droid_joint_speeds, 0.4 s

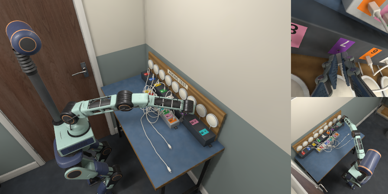R joints 35 65 17 43 26 64 -84, 752 -207 114, 45 46 -76, -71 71 1, 11. Torso joints 302. Base. Camera 117 -855 1024, 32 67 -66, 89 -46 -4

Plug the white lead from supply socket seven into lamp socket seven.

[0.00, 0.05, 0.00, -0.03, 0.00, -0.02, -0.02, 0.96, 0.000, 0.000, 0.000, 0.000]
